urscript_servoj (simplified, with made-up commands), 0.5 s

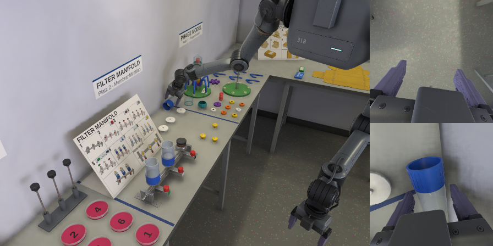R joints -10 26 53 56 -17 -51 -57, 182 -789 44, 4 -39 -92, 36 -85 38, 71. L joints 2 0 4 84 5 -86 -8, 438 275 61, 0 0 -100, 0 -100 0, 94. Torso joints 624. Base. Camera 1116 437 904, -54 -63 -56, -76 65 0
right: servoj([-0.1668, 0.4590, 0.9283, 0.9783, -0.2889, -0.8828, -0.9926])
right: rq_move(63)
left: servoj([0.0295, -0.0044, 0.0625, 1.4646, 0.0798, -1.4932, -0.1420])
left: rq_move(0)
set_torso([0.624])
set_base([0.000, 0.000, 0.0000])

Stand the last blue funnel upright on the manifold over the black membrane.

right: servoj([-0.1373, 0.4890, 0.8994, 0.8847, -0.2654, -0.8277, -1.0052])
set_base([0.000, 0.000, 0.0002])
